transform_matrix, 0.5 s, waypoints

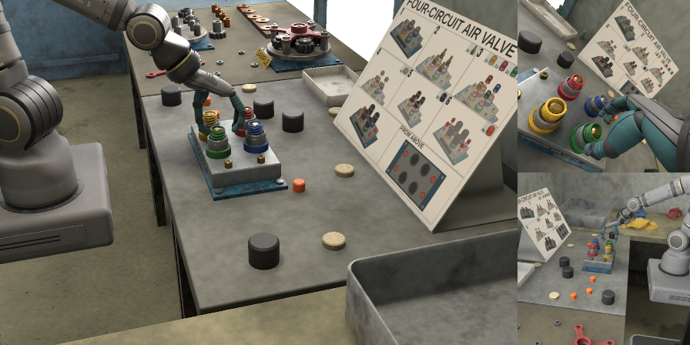R 389 -37 97, 0 0 -100, 97 -24 0, 46, tips 12 10 105, 20 69 105, 5 69 105. Base. Camera 201 -1030 562, 22 84 -49, 96 -27 -2
matrix: 0.240 0.971 -0.004 0.389 0.971 -0.240 0.000 -0.037 -0.001 -0.004 -1.000 0.097; gripper: 0.046; thumb: 0.012 0.010 0.105; index: 0.020 0.069 0.105; middle: 0.005 0.069 0.105
base: 0.000 0.000 0.000

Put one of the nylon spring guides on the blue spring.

matrix: 0.222 0.975 0.003 0.449 0.975 -0.222 0.006 -0.177 0.006 0.001 -1.000 0.103; gripper: 0.056; thumb: 0.012 0.005 0.105; index: 0.020 0.074 0.105; middle: 0.006 0.073 0.105
